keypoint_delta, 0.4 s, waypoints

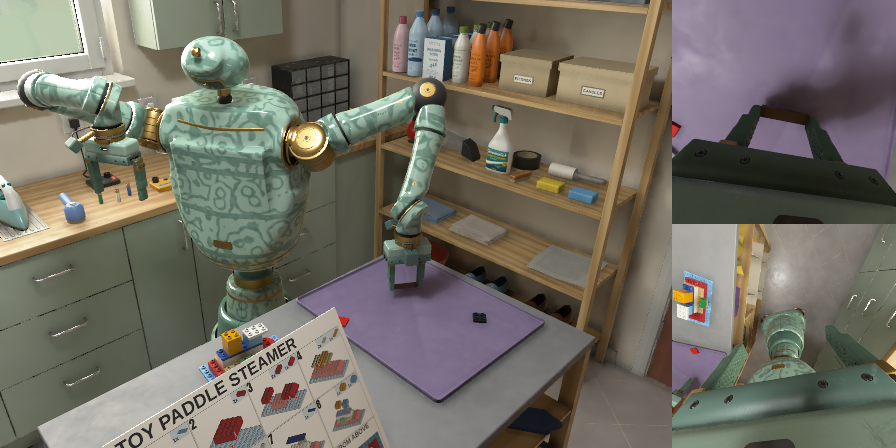R -487 497 1152, 0 100 0, -94 0 35, 110. L 171 794 1221, 0 100 -1, 98 0 19, 63. Base. Camera 838, 0 45 89, 100 1 0

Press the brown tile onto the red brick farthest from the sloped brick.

R500500500 L386463392489499478508499526 B500500500
